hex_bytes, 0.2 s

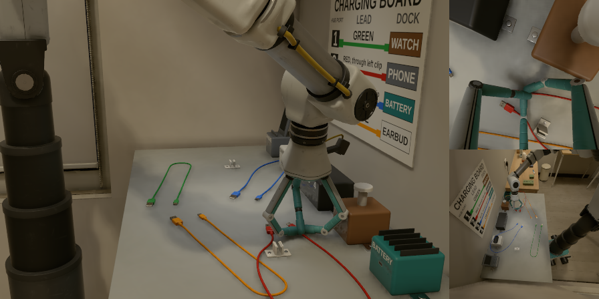R 135 378 743, 0 98 17, 3 17 -98, 6, tips 0 10 165, 8 0 168, -9 4 168. Base. Camera 362, 0 27 96, 100 0 0

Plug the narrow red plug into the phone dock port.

7FD7F17AC800800800DDD8007E07E38278477F17E381C7FB800800800
